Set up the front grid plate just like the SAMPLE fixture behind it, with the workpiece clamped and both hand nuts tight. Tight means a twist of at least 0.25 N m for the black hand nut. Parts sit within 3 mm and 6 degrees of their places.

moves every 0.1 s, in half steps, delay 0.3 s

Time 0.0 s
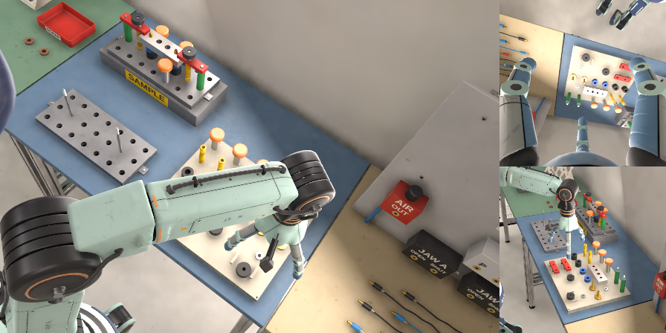C559 R542700325500600500437500577142t500418647i571541647m429541647e460632293

hold
B501502502
B503507508
B506514517
B508521524
B510527530
B512531535
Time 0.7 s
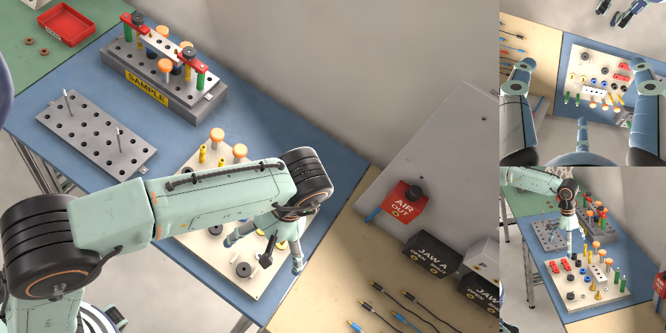C559 R541700328500600500436500576142t500418647i571541647m429541647e460632295

B513533538
B513534538
B512532536
B511530535
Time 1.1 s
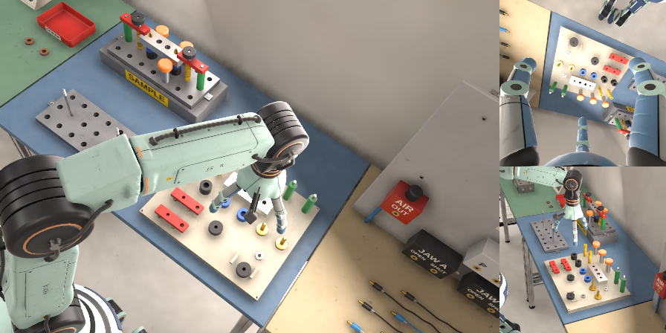C559 R532700349500600500428500570142t500418647i571541647m429541647e455632307

B510526530
B508520523
B505514516
B502507508
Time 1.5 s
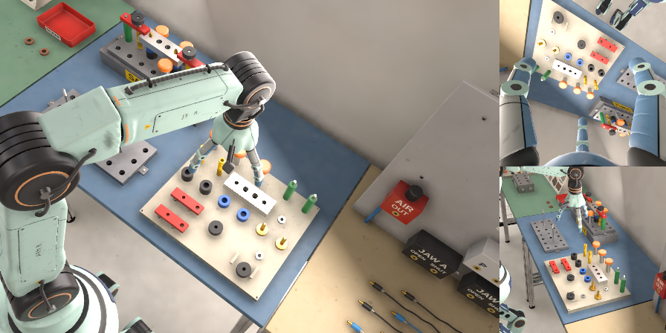C559 R519700373500600500421500562142t500418647i571541647m429541647e448632322

hold
hold
hold
hold
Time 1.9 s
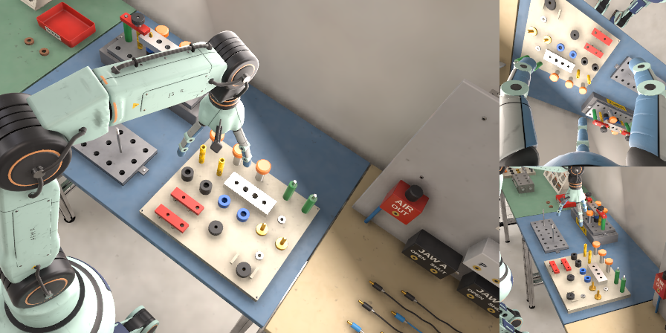C559 R514700381500600500419500558142t500418647i571541647m429541647e443632329

hold
hold
hold
E501503
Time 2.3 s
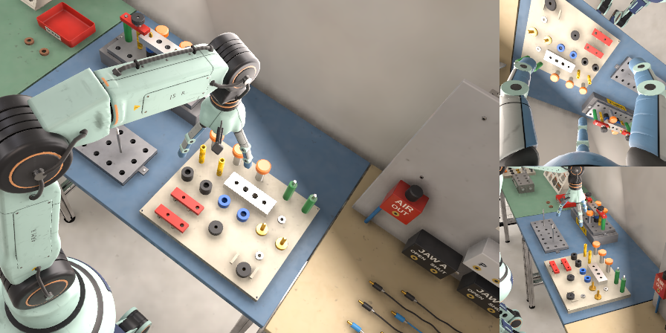C559 R514700380500600500419500559142t500418647i571541647m429541647e443632329

E506514
E512526
E514529
hold
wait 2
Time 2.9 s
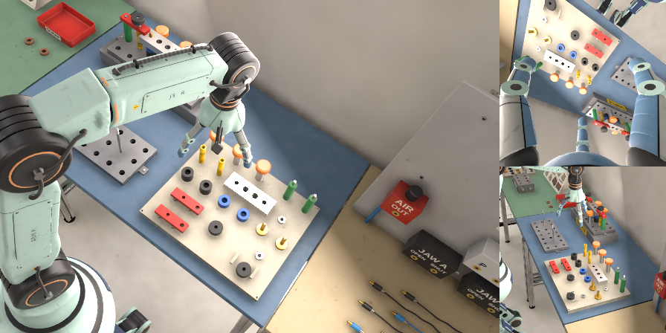C559 R514700380500600500419500558142t500418647i571541647m429541647e443632329

hold
hold
hold
hold
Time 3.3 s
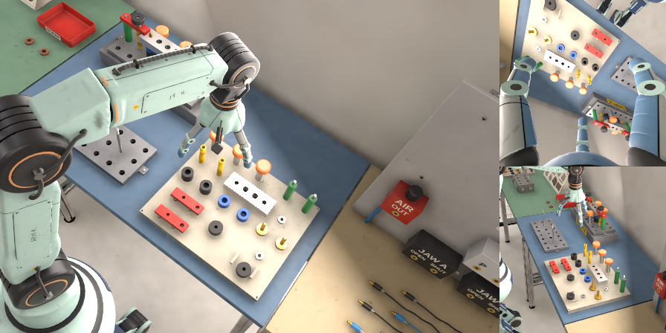C559 R514700380500600500419500558142t500418647i571541647m429541647e443632329

R500508503500498500500t500511500i491495500m509495500
R500520507501496502500t500512500i490494500m510494500
R500536510501494502500t500510499i491495499m509495499
R501548512501494502500t500507499i491495499m509495499
R500558514502494503500t500506500i490495500m510495500
R500564514502492503500t500506500i489494500m511494500
R500566514502492503500t500506500i489494500m511494500
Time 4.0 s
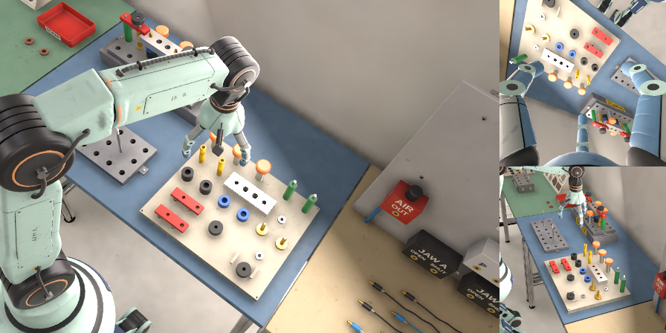C559 R514704381499600501417499556124t500430647i561535647m439535647e444632330

R499564513504492502500t500507500i490494500m510494500
R499566513504492502500t500508500i490494500m510494500
R499566513501494502500t500508500i490494500m510494500
R500566514501494502500t500509500i490494500m510494500
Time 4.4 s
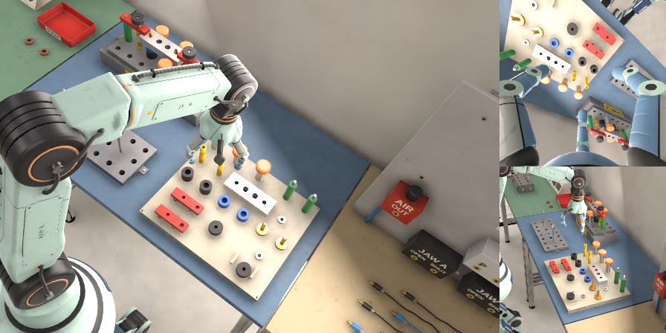C559 R514718385497600502415496552099t500438646i548528647m452528647e448634333

R500566514502492503500t500509500i490494500m510494500
R499566513502492503500t500511500i491495500m509495500
R499566513501494502500t500512500i496497500m504497500
R500564514503494500500t500512500i497498500m503498500
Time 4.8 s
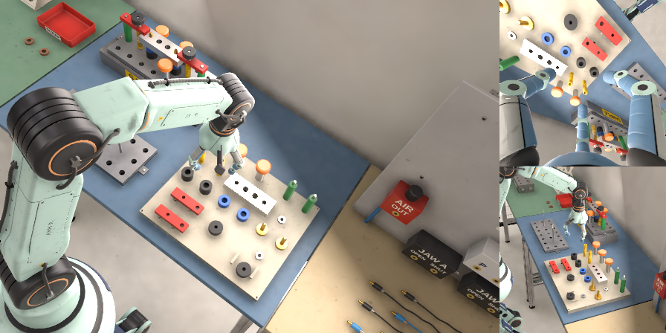C559 R514732387495600503412494547074t500448646i536521647m464521647e453636337

R500566514504492502500t500502500i496497499m504497499
R501566512502492503500t500511496i482490493m518490493
R501564512501494502500t500504499i496498499m504498499
R499558513501494502500t500514497i488493495m512493495
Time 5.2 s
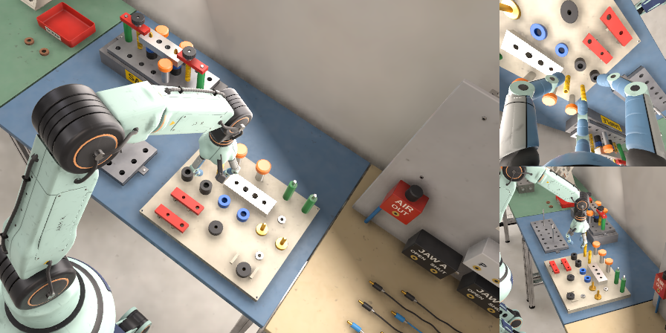C559 R514747390492600504410492542053t500463647i529516647m471516647e459639342

R499552508t500499502i509505503m491505503
R499544506501496502500i509505503m491505503
R499534506
R501524504
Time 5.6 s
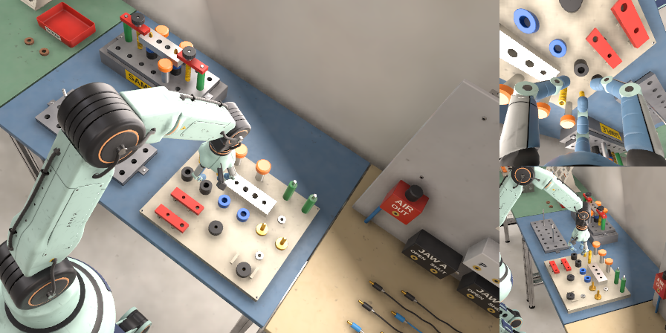C559 R513761393490599504408489537031t500472645i518510643m482510643e466644348

R500516500
R500506500
hold
hold
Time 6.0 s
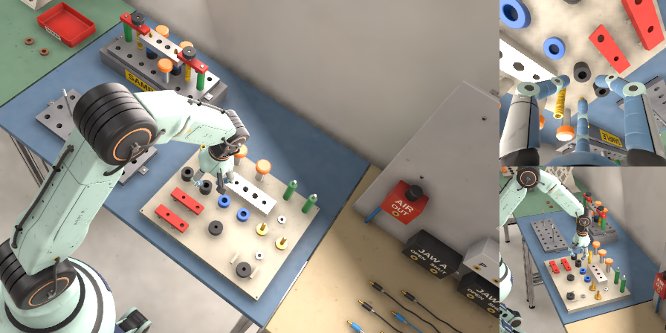C559 R513769394489599504407488535045t500469646i526515646m474515646e469648351

R496506498500498500500
R495514496501498502500
R496524498
R499530498
R500534500
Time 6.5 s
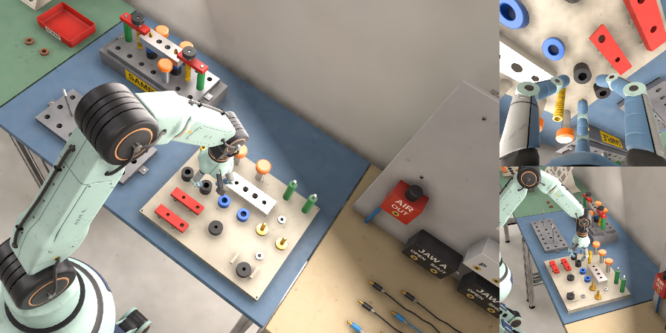C559 R513770394489599504407488535046t500469646i527515646m473515646e470648351

R500532500
R500526500
R500518500
R500514500
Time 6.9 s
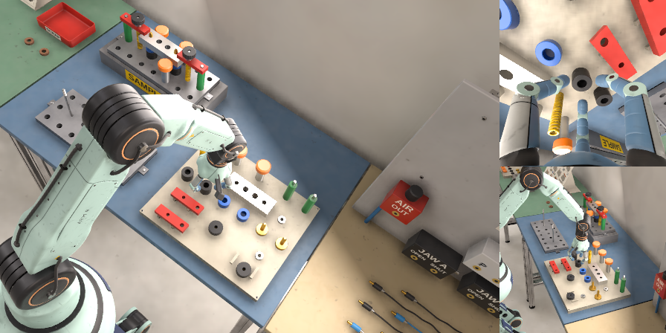C559 R513776394488599505407487534046t500469646i527515646m473515646e472651353

R500508500
hold
hold
Rt500505500i496498500m504498500
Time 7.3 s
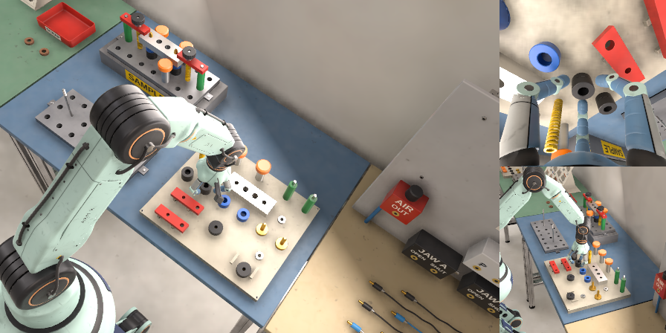C559 R513781394488599505407487534046t500469646i527515646m473515646e474653355

hold
Rt500505500i496498500m504498500
Rt500505500i496498500m504498500
Rt500504500i496498500m504498500
Rt500504500i496498500m504498500
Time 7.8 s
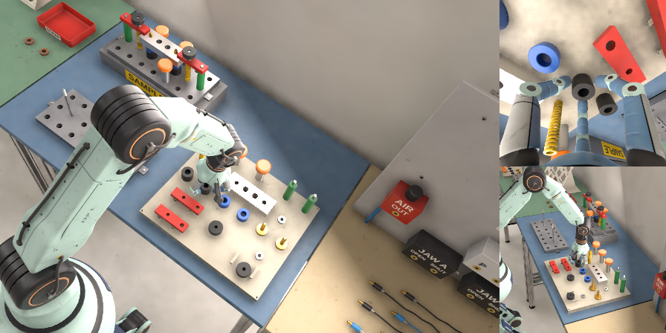C559 R513781394488599505407487534042t500471646i525515646m475515646e474653355

Rt500501500i499500500m501500500
Rt500507497i491494496m509495496
Rt500514493i482489490m518489490
R500496500t500519491i476486486m524486486
R500490500m522487487
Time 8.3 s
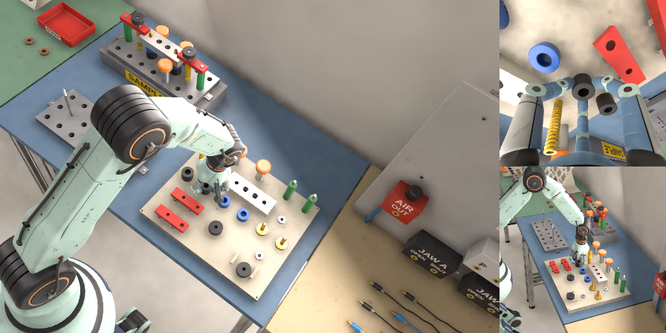C559 R513781394488599505407488534032t500477647i521512647m479512647e474653355

R500480500
R500474500
R500476500
R500482500
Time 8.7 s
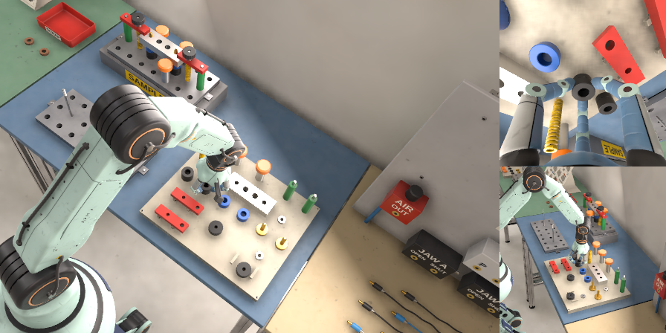C559 R513780394488599505407488534028t500478646i520511646m481511646e474652355

R500490500
hold
hold
hold
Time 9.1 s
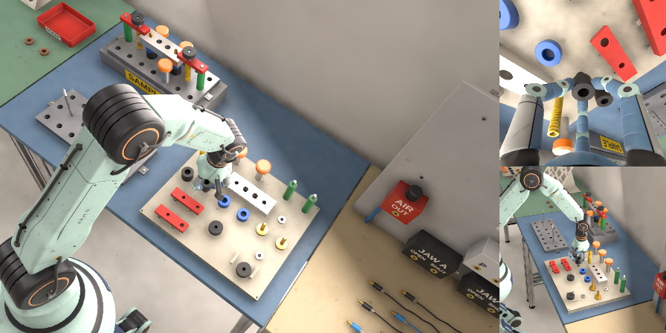C559 R513775394489599505407488534028t500478646i520511646m481511646e472650353

R497476500
R494450502
R481426508
R467416516
R450420526498502501500
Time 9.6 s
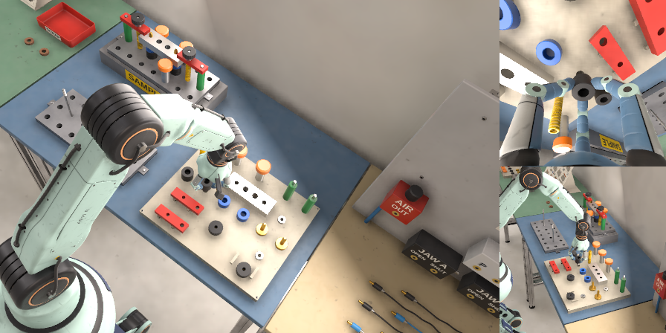C559 R512773394488599505407487534028t500478646i520511646m481511646e471649352

R434432534498504501500
R423448540500504500500
R415460543500504500500
R412474545
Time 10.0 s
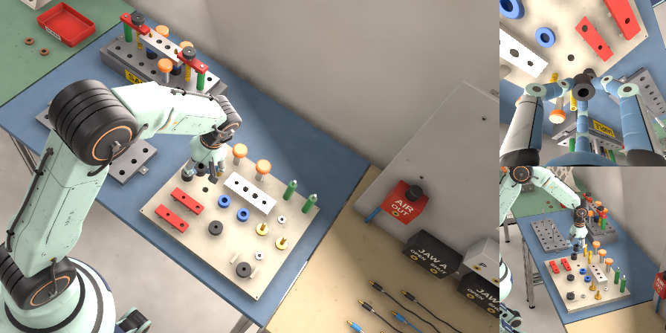C559 R507758396489599505407488535028t500478646i520511646m481511645e461642347

R409482547500502500500
R409488547500504500500
R407490548
R407492548500504503500
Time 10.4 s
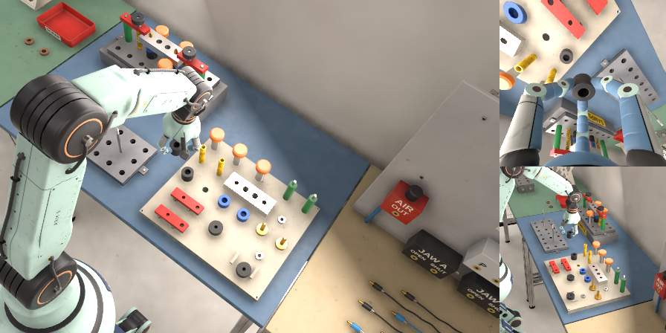C559 R488747407490599505408489538028t500478646i520511646m481511645e451637344

R407492548500504503500
R409492547500504500500
R407492548500504500500
R407496548501504502500
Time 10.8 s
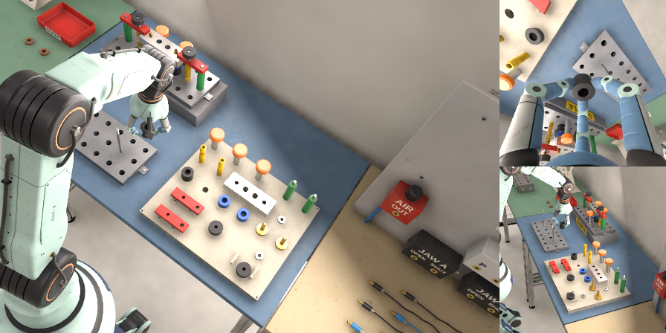C559 R467745417490599504409489540028t500478646i520511646m481511645e445637346

R409500547501504502500
R410510549500504500500
R413522547500504500500
R418542543
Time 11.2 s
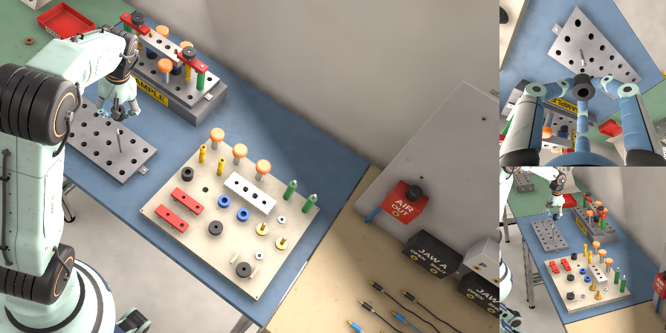C559 R447743428491600504410490543028t500478646i520511646m481511645e440638350

R430560537501502502500
R445576529i478486487m522489488
R459588522501502502500
R476588514
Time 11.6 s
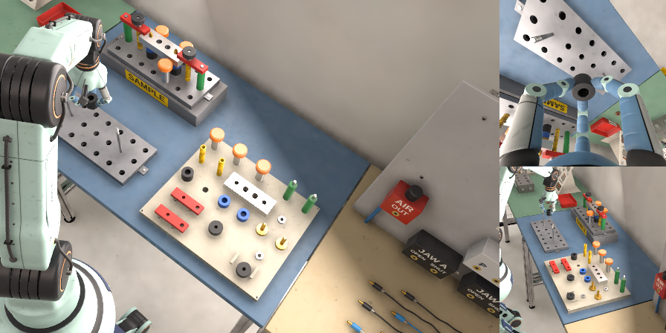C559 R428748438492600504411491545028t500478646i520511646m481511645e435642360

R490574507
R498554501
R500536500
R500518500
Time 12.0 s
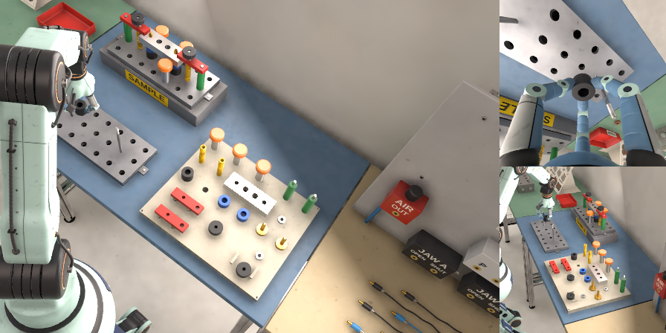C559 R419766443491600504412491547028t500478646i520511646m481511645e431650372

Rt500518491m520488488
hold
hold
R499502498499500498500
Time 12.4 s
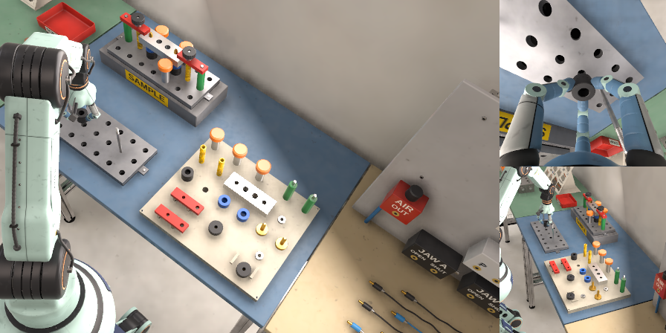C559 R418775443491600504412490547028t500478646i520511646m481511645e431653376

R498506497496500498500
R499514498i477487487m520488489
R500520500
R500518500
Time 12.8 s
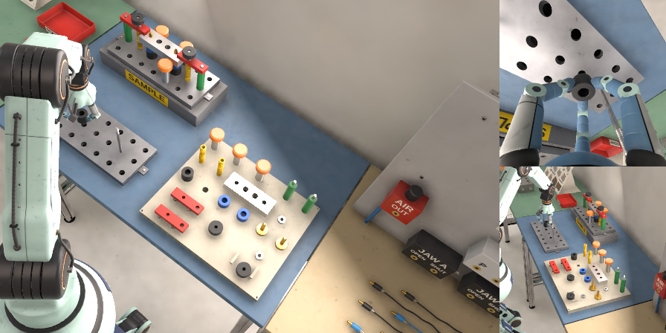C559 R418775443492600504412491547028t500478646i520511646m481511645e431653376

R499516498
R500516500
R500516500
R500510500
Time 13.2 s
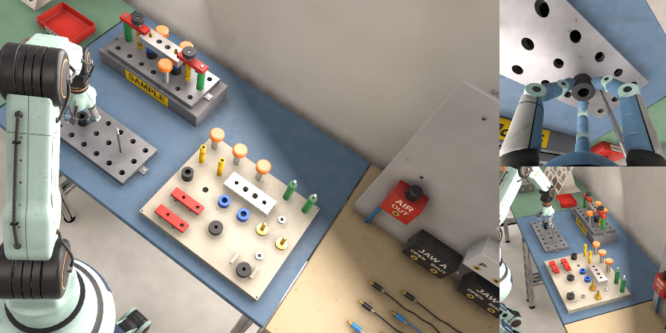C559 R418779443492600502412492547028t500478646i520511646m481511645e431655378

R500506500
hold
hold
R500502500t500514494i482490491m516491492
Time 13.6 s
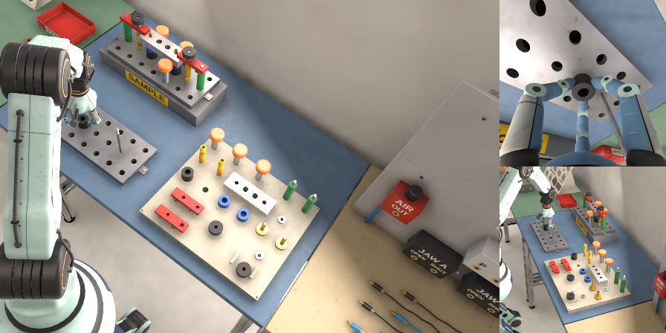C559 R418781443492600502412492547028t500478646i520511646m481511645e430657380

Rt500505498i494496497m506497498
Rt500499500i501500500m499500500
Rt500497500i502501500m497501500
Rt500495500i504502500m496502500
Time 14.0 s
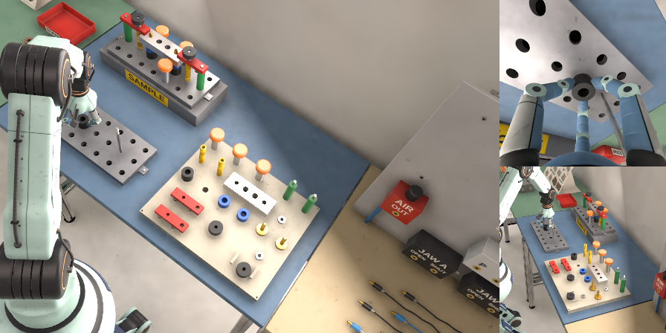C559 R418782443492600503412492547029t500478646i520511646m481511646e430657380

Rt500492500i506504500m493504500
hold
Rm497502501
R500496500
R502474499
